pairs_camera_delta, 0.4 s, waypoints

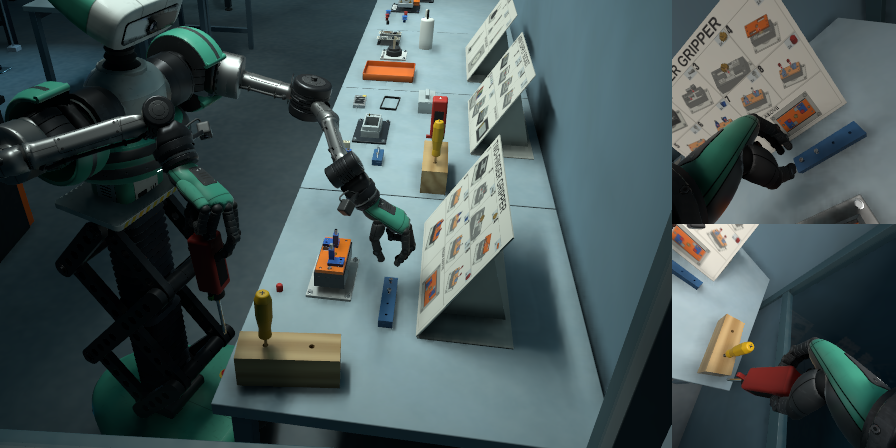R -205 38 1005, -14 95 29, 90 24 -35, 37, tips 13 18 124, 22 70 125, 7 71 126, -10 43 56, -21 37 54. L 116 72 1332, -1 84 55, -99 -10 13, 20, tips 15 -29 124, 23 -63 126, 6 -64 125, -10 -40 66, -21 -39 60. Base. Camera 883, 0 -83 -55

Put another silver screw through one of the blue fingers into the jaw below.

R: position x=+0 y=-1 z=+0 rotation rx=-0.1 ry=-0.1 rz=+0.0 grip=-16 thumb thumb_x=+1 thumb_y=+17 thumb_z=-3 index index_x=+0 index_y=-7 index_z=-1 middle middle_x=-1 middle_y=-10 middle_z=-3 ring ring_x=+0 ring_y=+0 ring_z=+0 little little_x=+2 little_y=+1 little_z=+0 | L: position x=+2 y=+27 z=+16 rotation rx=-0.2 ry=+0.2 rz=-0.3 grip=-8 thumb thumb_x=+1 thumb_y=-8 thumb_z=-2 index index_x=+0 index_y=+5 index_z=-2 middle middle_x=+0 middle_y=+5 middle_z=-2 ring ring_x=+0 ring_y=+0 ring_z=-1 little little_x=+0 little_y=+0 little_z=-1 | base forward=+0 left=+0 turn_left=+0.1
